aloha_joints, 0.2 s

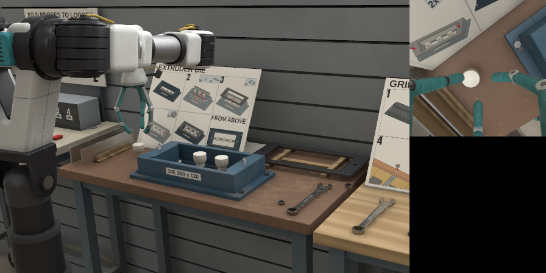R joints 81 11 -87 89 81 -91 -120, 580 90 944, -1 -1 -100, -95 -30 1, 50, tips 0 -31 199, 27 16 200, -27 16 200. Torso joints 411. Base. Camera -872 -963 1467, 83 47 -30, 47 -88 -6
[1.414, 0.190, -1.515, 1.550, 1.408, -1.591, -2.093, 0.29, 0.000, -0.031, 0.199, 0.027, 0.016, 0.200, -0.027, 0.016, 0.200, 0.411, 0.000, 0.000, 0.000]

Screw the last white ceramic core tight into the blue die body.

[1.390, 0.152, -1.556, 1.493, 1.375, -1.541, -2.315, 0.28, 0.000, -0.031, 0.199, 0.028, 0.015, 0.200, -0.027, 0.016, 0.200, 0.411, 0.000, 0.000, 0.000]
